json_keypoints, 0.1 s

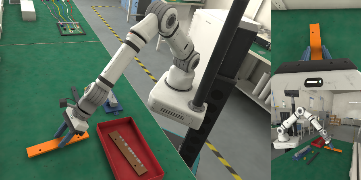R 339 665 40, 33 53 -78, 84 -54 -1, 39. Base. Camera -50 1059 689, 26 -77 -59, -89 -42 15
{"arm": {"points": [299.8, 601.8, 133.8, 314.2, 681.0, 40.0, 364.0, 649.0, 39.4]}, "base": [0.0, 0.0, 0.000]}

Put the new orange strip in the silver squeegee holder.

{"arm": {"points": [290.4, 590.6, 182.0, 333.2, 652.5, 88.0, 347.8, 638.8, 87.8]}, "base": [0.3, 0.0, 0.001]}
